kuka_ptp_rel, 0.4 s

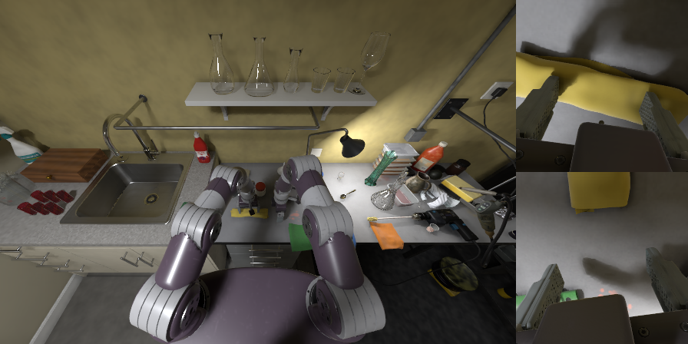R joints -10 66 8 86 0 20 -80, 488 -114 850, 0 0 -100, 100 0 0, 94. L joints -18 69 16 67 -1 27 22, 508 49 831, 1 0 -100, 6 -100 0, 92. Torso joints 820. Base. Head 0 48. Camera 22 -1 1695, 67 0 -74, 0 -100 0

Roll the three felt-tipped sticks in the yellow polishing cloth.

R: PTP_REL {A1 0.01, A2 -0.04, A3 0.02, A4 0.05, A5 0.01, A6 -0.05, A7 -0.02}
L: PTP_REL {A1 -0.43, A2 -1.91, A3 1.46, A4 2.60, A5 0.05, A6 -2.15, A7 0.38}
